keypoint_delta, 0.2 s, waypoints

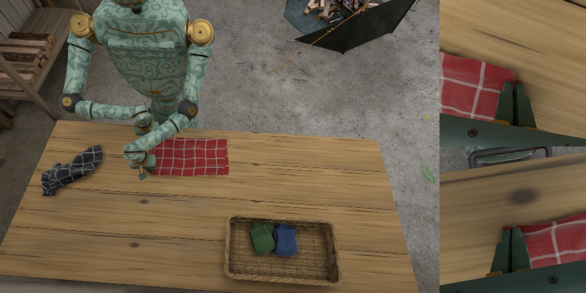R -330 1106 641, 4 100 -1, 100 -4 3, 2. L -320 1106 472, 8 100 5, -100 9 -2, 3. Base. Camera 1900, 1 88 48, 100 -1 0

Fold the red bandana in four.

R501502500496500500505499501 L501500499502500501494501501 B500500500
